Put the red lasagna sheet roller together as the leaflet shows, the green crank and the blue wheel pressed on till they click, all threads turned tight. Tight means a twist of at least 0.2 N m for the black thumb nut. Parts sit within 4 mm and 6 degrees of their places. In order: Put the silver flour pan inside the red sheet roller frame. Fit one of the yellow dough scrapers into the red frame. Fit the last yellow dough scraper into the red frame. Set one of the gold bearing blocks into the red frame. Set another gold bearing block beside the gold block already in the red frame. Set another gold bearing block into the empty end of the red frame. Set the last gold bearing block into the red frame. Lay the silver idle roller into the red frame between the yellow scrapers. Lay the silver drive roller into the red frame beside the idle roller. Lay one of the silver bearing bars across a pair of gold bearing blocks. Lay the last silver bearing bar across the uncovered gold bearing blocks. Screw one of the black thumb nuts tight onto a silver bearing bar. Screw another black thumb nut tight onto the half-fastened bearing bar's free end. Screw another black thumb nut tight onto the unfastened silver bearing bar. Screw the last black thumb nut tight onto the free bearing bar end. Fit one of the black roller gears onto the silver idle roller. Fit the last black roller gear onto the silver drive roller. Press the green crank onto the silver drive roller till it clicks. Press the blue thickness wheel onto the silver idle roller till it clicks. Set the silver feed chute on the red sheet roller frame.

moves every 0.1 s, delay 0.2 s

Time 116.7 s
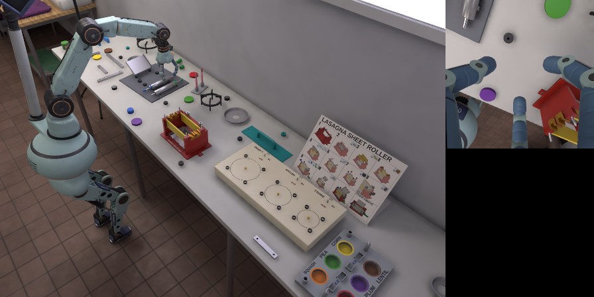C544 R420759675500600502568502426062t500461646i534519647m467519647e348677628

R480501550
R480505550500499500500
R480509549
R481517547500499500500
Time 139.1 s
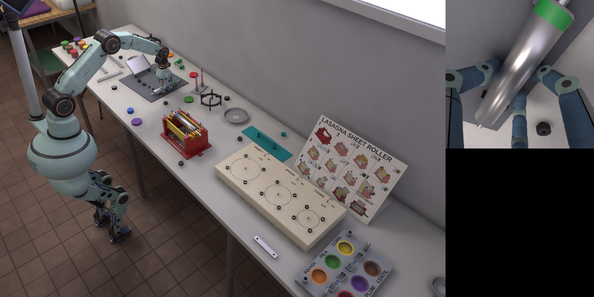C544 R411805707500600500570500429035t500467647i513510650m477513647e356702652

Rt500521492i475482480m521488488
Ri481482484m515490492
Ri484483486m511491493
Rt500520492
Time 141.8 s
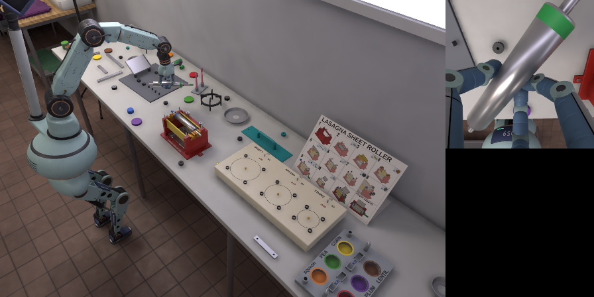C544 R424772661501600506505506400020t500469647i500508644m489508642e350677624

R515492449502519499500
R516491448502520499500i488482487
R516491448501519499500
R516492448501519499500
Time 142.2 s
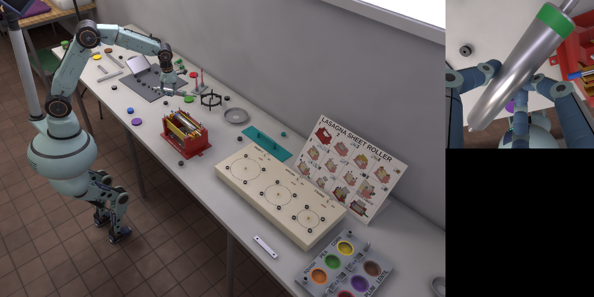C544 R430769638503600508476508403020t500469647i500508644m489508642e350674615

R516492447502520499500
R516493447502519499500
R515494448502519499500
R515498451502518499500
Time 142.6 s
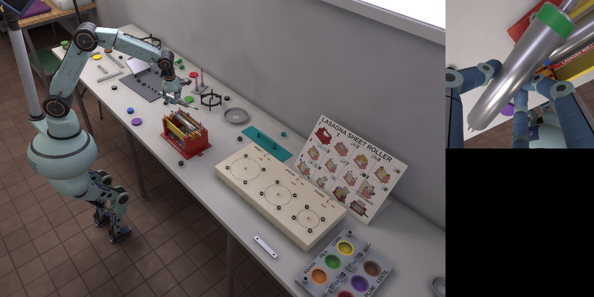C544 R437765615507599509449512415020t500469647i500508644m489508642e351674607

R514503454502517499500
R509512470501512499500
R504518486500507499500
R500513497
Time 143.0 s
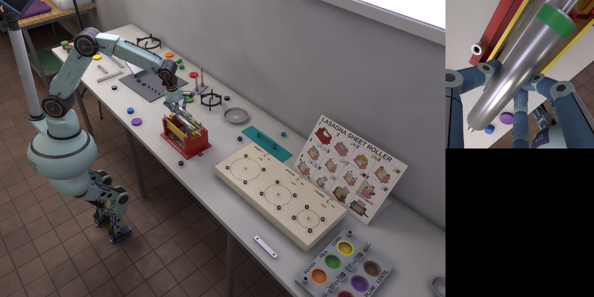C544 R444765593511599511428515433020t500469647i500508644m489508642e356676599

hold
hold
R500498500i489481488
hold
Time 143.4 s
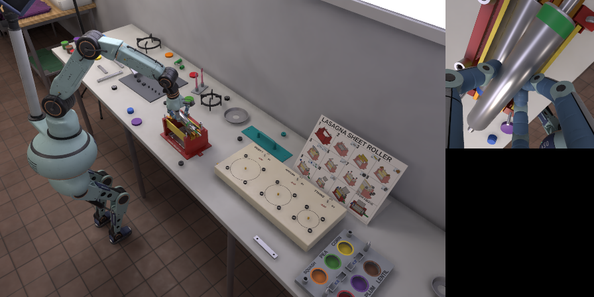C544 R445771589512599510424516437020t500469647i500508644m489508642e358678597

R500500499499498499500
R500500498499495498500
R499501498499494497500
R499503498499495497500
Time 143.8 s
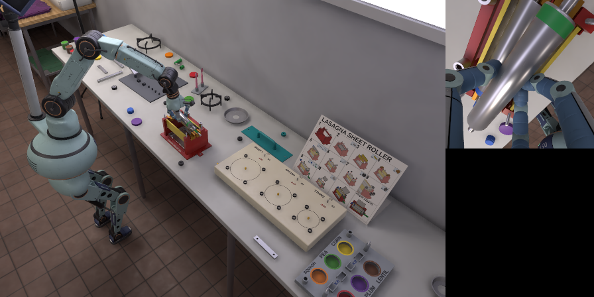C544 R445771589513599509425516436020t500469647i500508644m489508642e358677597

R500507499
R500511500
R500512501
R499509501
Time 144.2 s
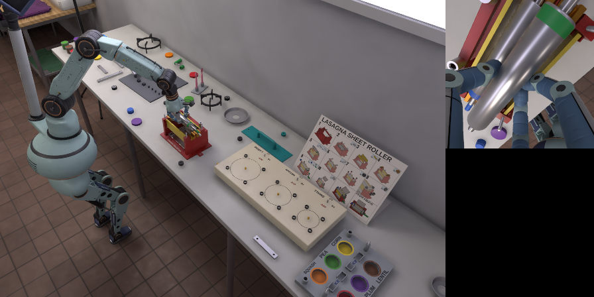C544 R445773588515598509430517431020t500469647i500508644m489508642e357677597

hold
hold
hold
R500501500t500516495i489488491m508494496
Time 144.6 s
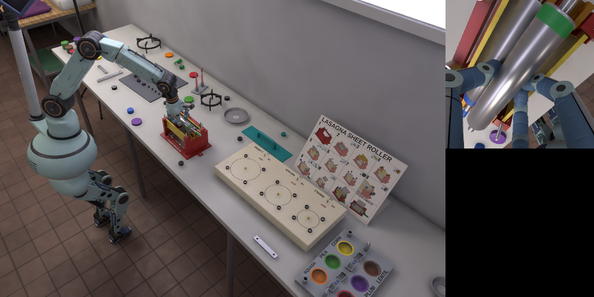C544 R445777589515598509429517431020t500469647i500508644m489508642e358678597

R500501500499500500500t500505499i497495498m503498499
Rt500499500i501500500m499500500
Rt500497500i503501500m498501500
R500501500500500501500t500495499i504502499m496502499
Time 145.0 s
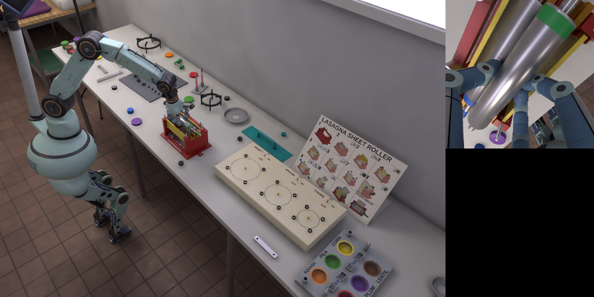C544 R445777589516598509430517431022t500468647i500509645m488509643e358678597

Rt500484499i528512500m481509502
Rt500480499i540515498m474512502
Rt500491500i540514497m474512502
Rt500503500i530507495m485506501
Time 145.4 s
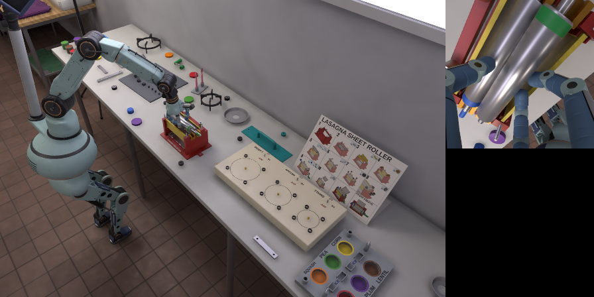C544 R445777588515598509429517431048t500456646i515518646m477516644e358678597

Rt500509501i505499501m495502502
Rt500507500i493495503
Ri489495504m500500502
Rm501500501
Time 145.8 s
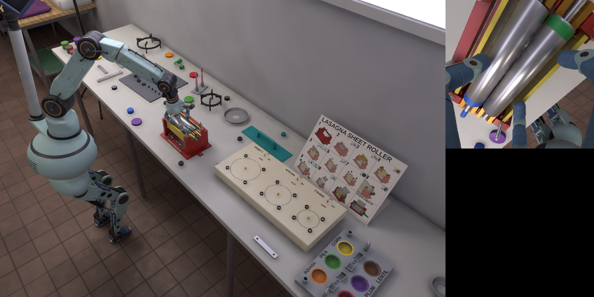C544 R445777589515599509429517431079t500456647i546526644m460522646e358678597

Ri496498501
Rm501500501
R501501500m502500501
R501499500
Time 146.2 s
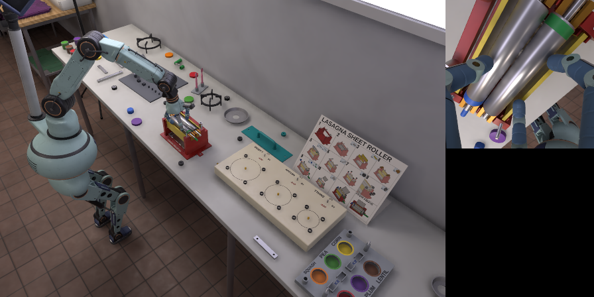C544 R445777589514599509429516431071t500458646i537522647m461521647e358678597

R501498499
R500497499m502500500
R500496500m501500499
R500495500
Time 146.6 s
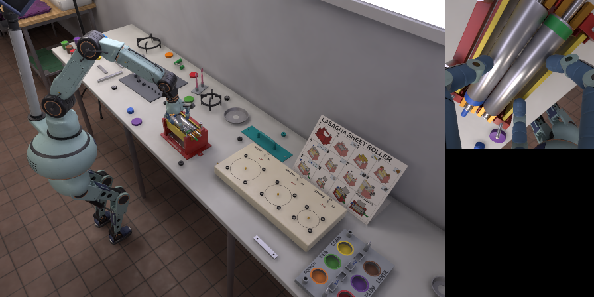C544 R445776588515599509429516431069t500458646i536521647m463521647e358678597

R500493500
R500490500
R500486500
R500485500
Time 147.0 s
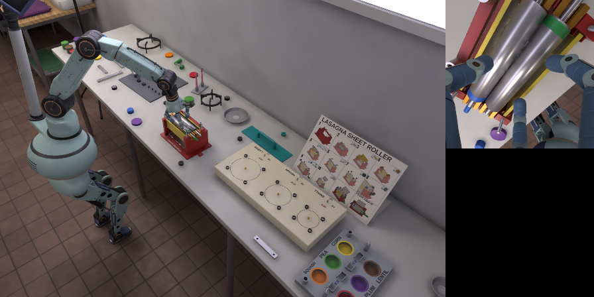C544 R445773588515599509429517431068t500458646i536521647m464521647e357677598

R500490500
hold
hold
hold
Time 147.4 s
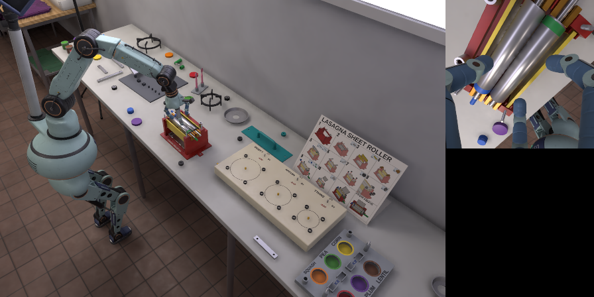C544 R445768588515599508429517431068t500458646i536521647m464521647e356676598

hold
hold
R500501500
R500502500
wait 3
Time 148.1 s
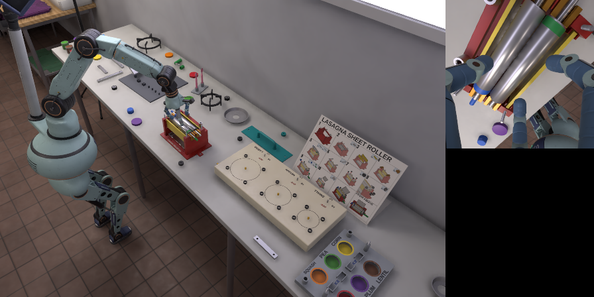C544 R445769588515599509429517431068t500458646i536521647m464521647e356676598

Rt500498501i502501501m498501501
Rt500488503i510506502m490506502
Rt500475503i522513502m478513502
Rt500470501i529517500m471516500
Rt500475498i524514498m476514498
Rt500484497i514508497m486508497
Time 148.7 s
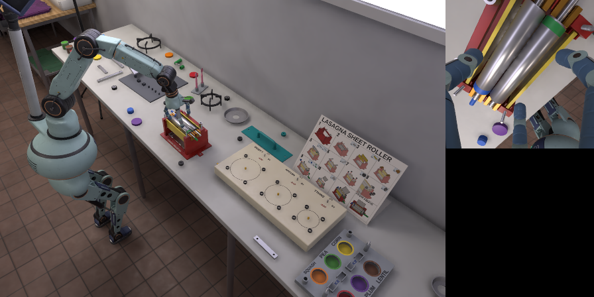C544 R445769588515599509429517431105t500439650i552530650m448530649e356676598

Rt500491497
hold
Rt500500499
R494500507499494500500t500514500i490494500m510494500
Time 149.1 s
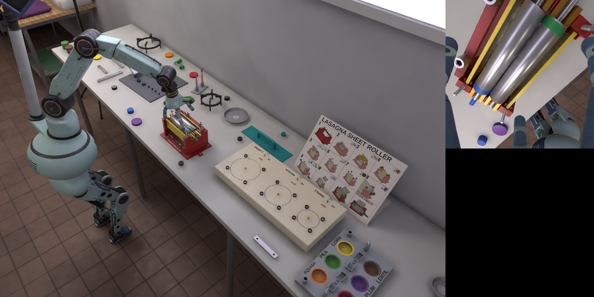C544 R445769588515599509429517431142t500418647i571541647m430541647e356676598

R484500519498483500500
R475499529497473500500t500511500i491495499m510494500
R471500534497469500500t500506500i492495499m509495500
R469500536497467500500t500505500i491495500m510494500
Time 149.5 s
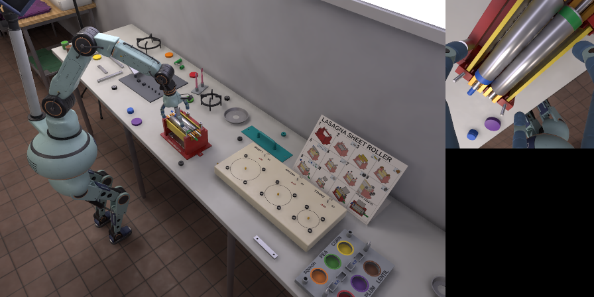C544 R441769594514599509442515420125t500430647i561535647m439535647e354675599

R469500536497466500500t500505500i490494500m509495500
R469500536497466500500t500506500i490494500m509495500
R469500537498466500500t500507500i490494500m510494500
R470500537498467500500t500508500i490494500m510494500
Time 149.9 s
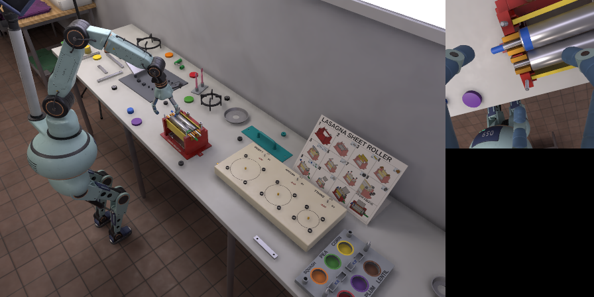C544 R427769610510599509489510401104t500437647i551529647m450529647e344669605

R470500536498467500500t500508500i490494497m510494497
R470500536498466500500t500508500i490494493m510494492
R469500536499466500500t500508500i490494489m510494489
R468500537499466500500t500510498i491495489m509495489
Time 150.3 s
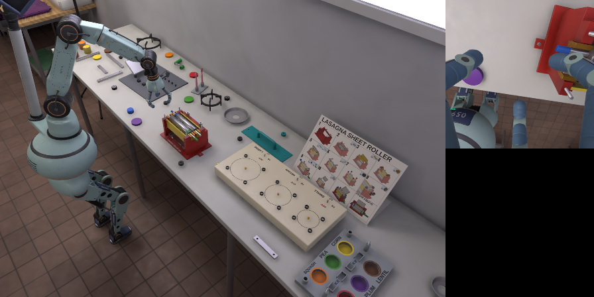C544 R414769626506599509539506408078t500447647i538522645m462522645e335665610

R469500536499467500500t500512492i496498494m504498494
R470500536499467500500t500512489i497499497m503499497
R470500537499466499500t500511490i500500499m500500499
R469500537499466499500t500506499i496498497m504497497
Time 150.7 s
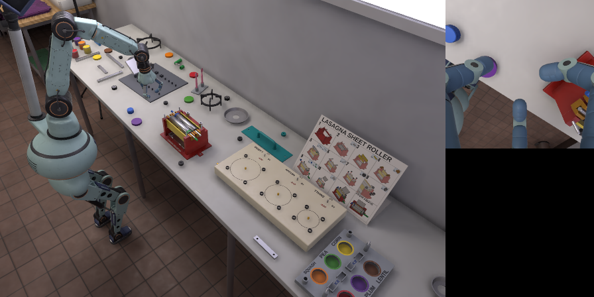C544 R400769643502600509580503440053t500461642i528516634m472516634e328663613

R469500536500467500500t500497503i499500499m500499499
R469500536500467500500t500499499
R470501537500466500500t500501496i500499500m500500501
R469501537500466500500t500503497i497498499m504498499
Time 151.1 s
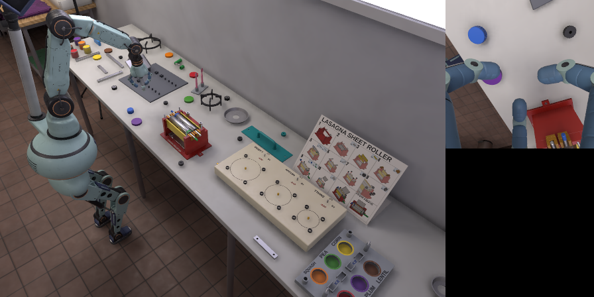C544 R387769659500600508599501487047t500466638i526515632m474515632e324662615

R469500537500466499500t500502497i501500500m500501500
R470500537500467499500
R469500537500466500500i502501501
R469500537501466500500
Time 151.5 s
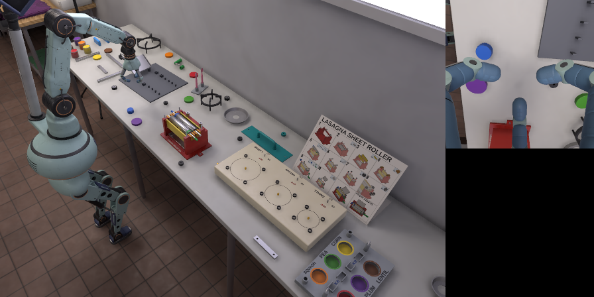C544 R373769675498600506592499538044t500469633i525514632m475514632e322663618

R469501536501467500500
R469501537501466500500
R469500537501466500500
R469500537501466499500
